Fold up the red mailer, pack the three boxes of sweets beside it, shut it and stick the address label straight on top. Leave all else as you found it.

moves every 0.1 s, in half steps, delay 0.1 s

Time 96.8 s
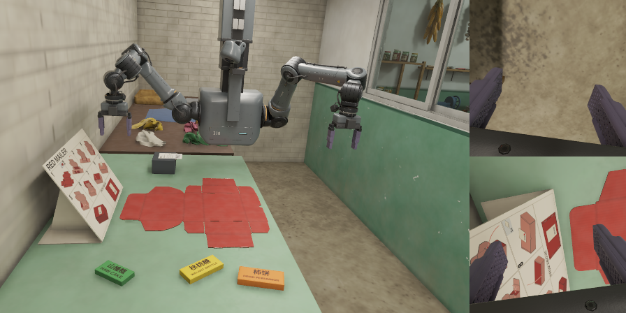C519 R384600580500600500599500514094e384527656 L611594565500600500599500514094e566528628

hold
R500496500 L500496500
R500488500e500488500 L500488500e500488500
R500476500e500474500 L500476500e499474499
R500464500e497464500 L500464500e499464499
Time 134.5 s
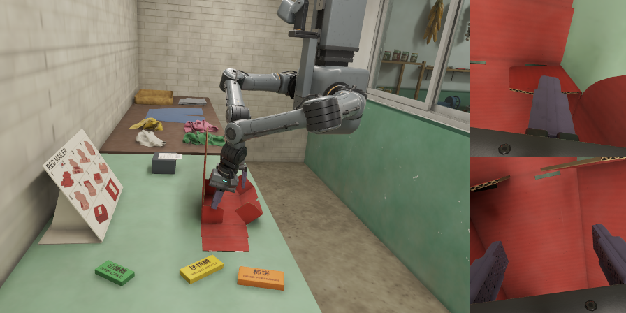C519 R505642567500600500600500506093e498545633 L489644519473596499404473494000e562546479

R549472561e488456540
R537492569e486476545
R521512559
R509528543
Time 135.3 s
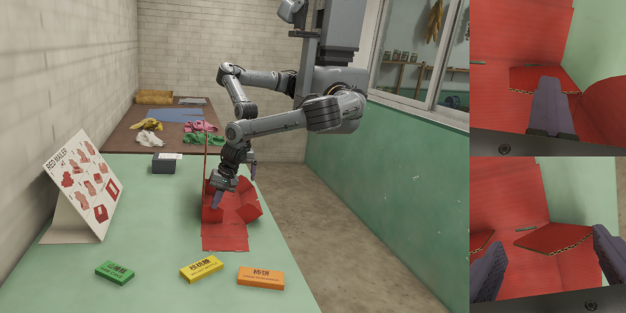C519 R514643584500600500600500507093e494540646 L489644519473596499404473494000e562546479

R467486500
R466490498500500500480
R463494498
R462500499501500501483
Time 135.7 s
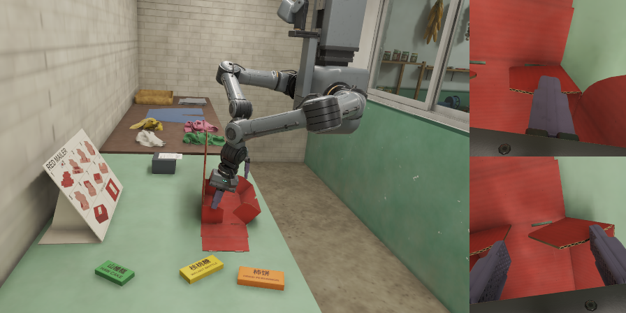C519 R507640583500600500600500507079e493538648 L489644519473596499404473494000e562545479

R465506500
R467508500
R470510500
R474512501e500498500
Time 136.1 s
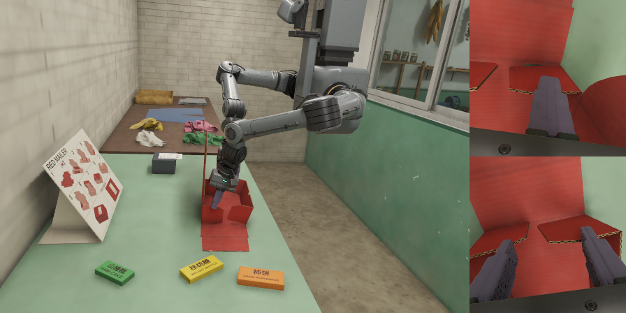C519 R499641583500600500600500507070e493538648 L489644519473596499404473494000e562546479

R479512500
R482512500
R490510501
hold
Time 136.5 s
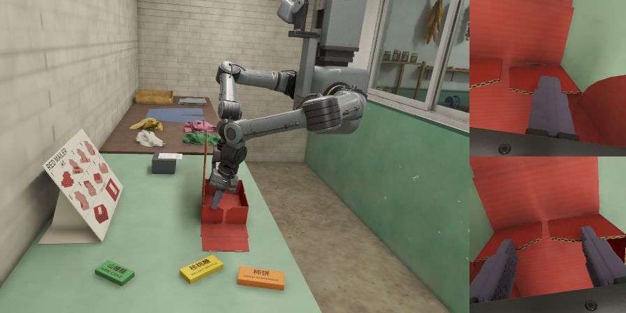C519 R495643583500600500600500507070e493539648 L489644519473596499404473494000e562546479

hold
L510490499e507490496
L520470498497500500500e515478492
L524458500496506501500e522478488
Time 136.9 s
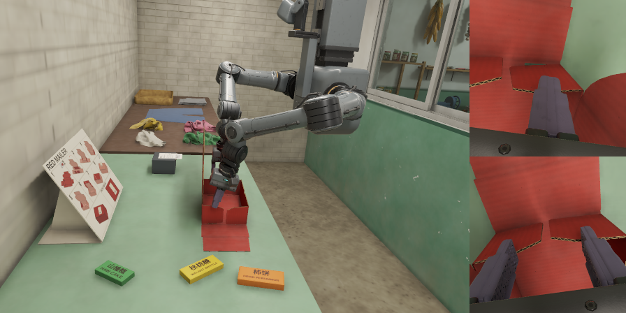C519 R495643583500600500600500507070e493539648 L490642518473596499404473494000e562545479

R501506501500500500500 L520460501496514501510e519478491
L514476501489536499500
L508492500480558502517
L507498502477568502500
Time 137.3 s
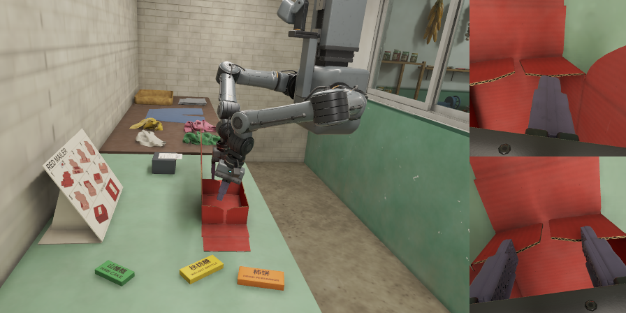C519 R495643583500600500600500507070e493539648 L494635519472596497405473515000e566540477

L507500502477570502519
L505500503477570502500e503486500
L505500503477568502508
L505500503477568502500
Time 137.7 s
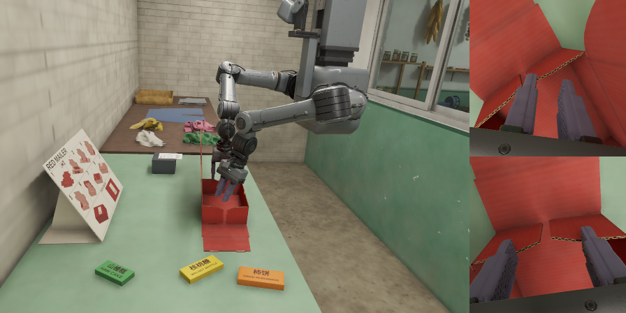C519 R495643583500600500600500507070e493539648 L495635519469595496428479566031e567538477

L507502502477568502507
L506502500477570502500
L504504502479568500503
L505512503483552499500
